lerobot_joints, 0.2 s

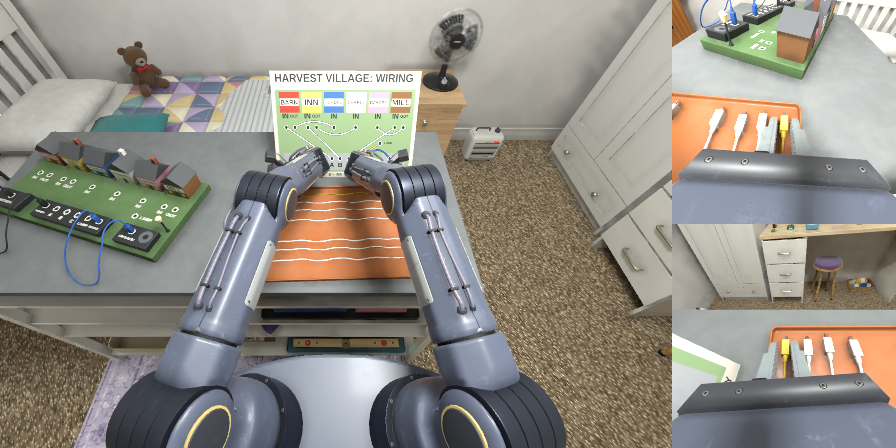R joints -15 84 -17 45 -64 79 -57, 655 -252 19, 11 -85 -51, -99 -13 0, 18. L joints -16 87 -20 38 -56 86 -56, 638 250 19, -2 86 -51, 100 3 1, 18. Torso joints 539. Base. Head 0 54. Camera 37 0 697, 58 0 -81, 0 -100 0
{"right_j1.pos": -15.3, "right_j2.pos": 84.3, "right_j3.pos": -16.5, "right_j4.pos": 44.9, "right_j5.pos": -63.9, "right_j6.pos": 79.1, "right_j7.pos": -57.0, "right_grip.pos": 16, "left_j1.pos": -15.5, "left_j2.pos": 87.5, "left_j3.pos": -19.7, "left_j4.pos": 38.0, "left_j5.pos": -55.9, "left_j6.pos": 86.5, "left_j7.pos": -56.3, "left_grip.pos": 16, "t1.pos": 538.8, "forward.pos": 0.0, "left.pos": 0.0, "turn_left.pos": 0.0, "pan.pos": 0.0, "tilt.pos": 54.5}

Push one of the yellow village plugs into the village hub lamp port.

{"right_j1.pos": -15.3, "right_j2.pos": 84.3, "right_j3.pos": -16.6, "right_j4.pos": 45.0, "right_j5.pos": -63.9, "right_j6.pos": 78.9, "right_j7.pos": -56.8, "right_grip.pos": 0, "left_j1.pos": -15.3, "left_j2.pos": 87.8, "left_j3.pos": -19.6, "left_j4.pos": 37.2, "left_j5.pos": -55.8, "left_j6.pos": 86.9, "left_j7.pos": -57.1, "left_grip.pos": 0, "t1.pos": 538.6, "forward.pos": 0.0, "left.pos": -0.2, "turn_left.pos": 0.0, "pan.pos": 0.1, "tilt.pos": 54.5}
